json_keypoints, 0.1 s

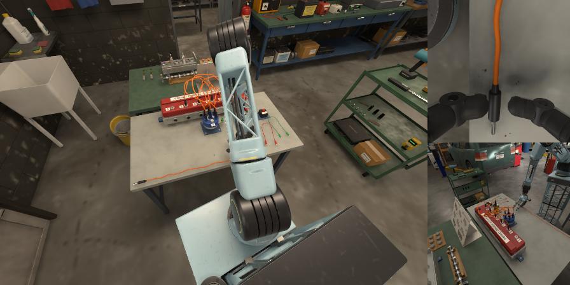R 452 -251 21, 9 -7 -99, 98 -14 10, 20, tips 0 -23 157, 30 124 157, 0 20 160, -30 124 157. Base. Camera 6 170 974, 53 -27 -81, -45 -89 0
{"arm": {"points": [441.3, -242.7, 140.4, 432.6, -248.5, 19.2, 472.0, -254.3, 23.2], "thumb": [0.0, -23.0, 157.4], "index": [30.3, 124.4, 156.8], "middle": [0.0, 20.3, 160.1], "ring": [-30.3, 124.4, 157.2]}, "base": [0.0, 0.0, 0.000]}

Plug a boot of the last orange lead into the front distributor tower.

{"arm": {"points": [441.1, -242.6, 126.2, 432.7, -248.6, 5.0, 472.2, -254.3, 9.2], "thumb": [0.0, -22.5, 157.7], "index": [30.3, 124.2, 156.9], "middle": [0.0, 20.4, 160.1], "ring": [-30.3, 124.1, 157.8]}}
